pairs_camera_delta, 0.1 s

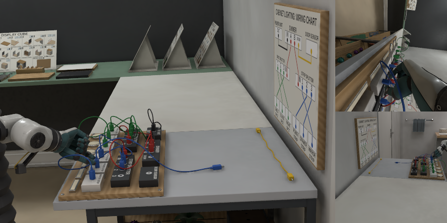R -222 138 1407, 82 48 32, -19 -29 94, 12, tips 15 28 124, 15 66 125, 6 44 72, -10 41 65, -22 39 60. Base. Camera 1363, -6 -97 -25

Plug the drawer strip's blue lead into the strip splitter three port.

position x=-11 y=-50 z=-16 rotation rx=+0.3 ry=-0.1 rz=-0.4 grip=-1 thumb thumb_x=+0 thumb_y=-1 thumb_z=+0 index index_x=+0 index_y=-1 index_z=+0 middle middle_x=+0 middle_y=+0 middle_z=+2 ring ring_x=+0 ring_y=+0 ring_z=+1 little little_x=+0 little_y=+0 little_z=+0 | base forward=+0 left=+0 turn_left=+0.0
